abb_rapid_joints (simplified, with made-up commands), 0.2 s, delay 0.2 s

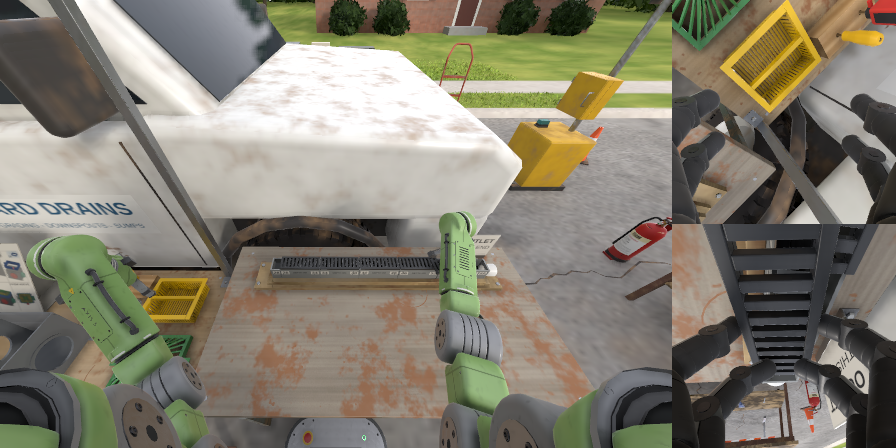R joints 17 7 58 36 13 -102 6, 593 -438 972, 15 -39 -91, 98 15 10, 51, tips 18 -37 147, 18 30 147, -18 15 144, -18 -14 144. L joints 46 -11 71 66 42 -122 -134, 440 568 1093, 31 33 -89, 57 68 45, 96, tips 18 57 147, 18 -55 147, -18 -56 147, -18 57 147. Torso joints 802. Base. Head 0 45. Camera 115 0 1651, 71 0 -71, 0 -100 0
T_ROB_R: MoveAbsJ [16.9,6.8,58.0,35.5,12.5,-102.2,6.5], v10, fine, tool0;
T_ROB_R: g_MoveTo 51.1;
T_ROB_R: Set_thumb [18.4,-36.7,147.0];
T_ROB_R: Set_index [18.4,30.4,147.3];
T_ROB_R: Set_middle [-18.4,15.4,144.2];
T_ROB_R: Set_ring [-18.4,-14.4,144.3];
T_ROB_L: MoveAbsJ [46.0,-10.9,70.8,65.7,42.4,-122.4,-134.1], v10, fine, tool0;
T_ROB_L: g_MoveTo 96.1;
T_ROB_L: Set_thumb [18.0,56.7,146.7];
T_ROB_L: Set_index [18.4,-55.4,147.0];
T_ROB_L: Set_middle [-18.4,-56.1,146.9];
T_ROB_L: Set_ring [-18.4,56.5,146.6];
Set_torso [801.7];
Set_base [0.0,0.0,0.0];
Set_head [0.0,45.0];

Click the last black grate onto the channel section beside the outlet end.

T_ROB_R: MoveAbsJ [19.4,19.3,49.3,27.9,9.0,-98.6,11.9], v300, fine, tool0;
T_ROB_R: g_MoveTo 36.1;
T_ROB_R: Set_thumb [18.4,-21.8,144.0];
T_ROB_R: Set_index [18.4,8.6,141.4];
T_ROB_R: Set_middle [-18.4,9.0,141.8];
T_ROB_R: Set_ring [-18.4,-8.4,141.9];
T_ROB_L: MoveAbsJ [46.1,-11.0,70.9,65.8,42.4,-122.4,-134.2], v10, fine, tool0;
T_ROB_L: g_MoveTo 96.3;
T_ROB_L: Set_thumb [17.9,56.7,146.7];
T_ROB_L: Set_index [18.4,-55.7,147.1];
T_ROB_L: Set_middle [-18.4,-56.8,146.7];
T_ROB_L: Set_ring [-18.4,56.4,146.7];
Set_head [0.1,45.0];
